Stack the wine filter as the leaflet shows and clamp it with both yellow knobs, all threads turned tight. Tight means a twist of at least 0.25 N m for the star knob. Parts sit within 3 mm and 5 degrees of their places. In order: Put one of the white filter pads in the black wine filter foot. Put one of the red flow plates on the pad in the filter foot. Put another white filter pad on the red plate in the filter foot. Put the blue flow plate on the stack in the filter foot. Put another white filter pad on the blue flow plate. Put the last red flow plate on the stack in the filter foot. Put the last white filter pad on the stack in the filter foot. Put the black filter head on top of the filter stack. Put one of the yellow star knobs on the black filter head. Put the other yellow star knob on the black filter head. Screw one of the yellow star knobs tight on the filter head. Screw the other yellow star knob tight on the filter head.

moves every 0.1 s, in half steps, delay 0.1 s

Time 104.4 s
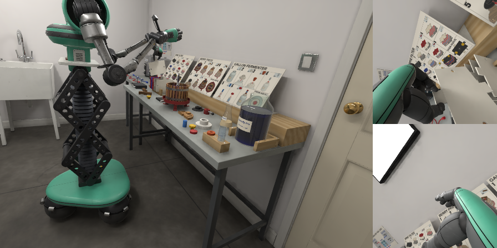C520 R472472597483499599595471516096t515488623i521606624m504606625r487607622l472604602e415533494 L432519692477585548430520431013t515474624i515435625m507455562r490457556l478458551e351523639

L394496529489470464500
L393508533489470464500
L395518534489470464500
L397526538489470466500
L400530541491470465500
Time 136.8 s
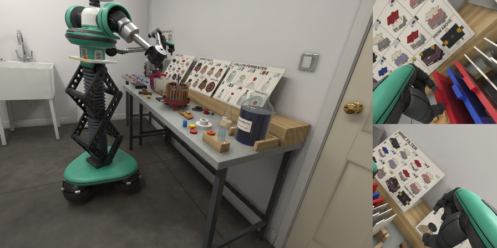C520 R466508675521594527557466575032t515514624i515579625m506544574r490540566l479539560e455507568 L438551738496599512412502452013t516474624i515435625m507455562r490457556l478458550e342508687

L498510501
L499512503
hold
L498512501
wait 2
L498508501
L498502501498500501500
L499498503497498499500
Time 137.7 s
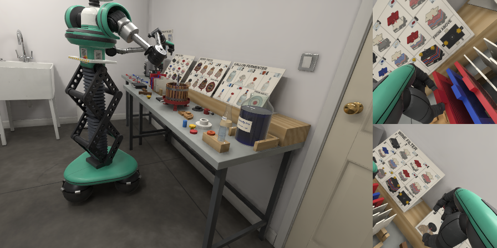C520 R466509675521594527557466575032t515514624i515579625m506544574r490540566l479539560e455507568 L438551737496599512412502452013t516473624i515435625m507455562r490457556l478458550e342508687

L499496503
L498498501
L499502498
L499504498
L500506500
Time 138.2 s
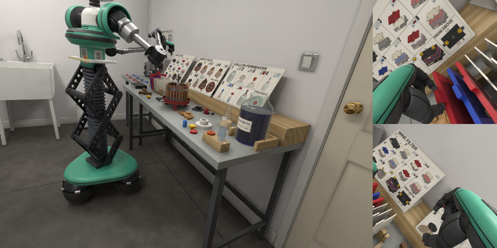C520 R466508676521594527557466575032t515514624i515579625m506544574r490540566l479539560e455507568 L438551738496599511413502451013t516474624i515435625m507455562r490457556l478458550e341508687

hold
L500504500498500501500
hold
hold
L498500501
L498496501
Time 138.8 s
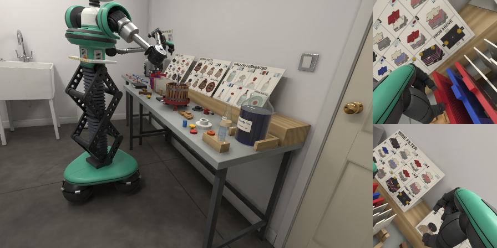C520 R466509675521594527557466575032t515514624i515579625m506544574r490540566l479539560e455507568 L438551737496599510413502451013t516474624i515435625m507455562r490457556l478458550e341508687

L500494500
L500490500t503464485
hold
hold
hold
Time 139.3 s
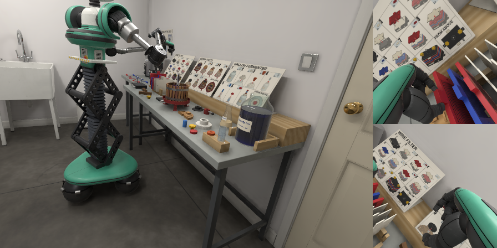C520 R466509676521594527557466575032t515514624i515579625m506544574r490540566l479539560e455507568 L438550737496599510413502451013t515474624i515435625m507455562r490457556l478458550e341508687

hold
hold
L502500499
hold
L500500500
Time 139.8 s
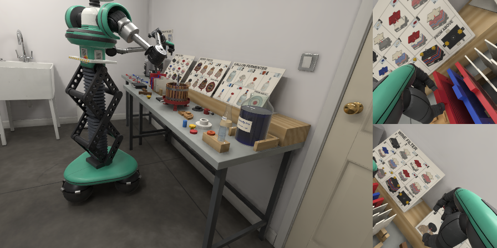C520 R466509676521594527557466575032t515514624i515579625m506544574r490540566l479539560e455507568 L438550737496599510413502451013t515473624i515435625m507455562r490457556l478458550e342508687

L500502500
L500506500
L499506498
L499506498
hold
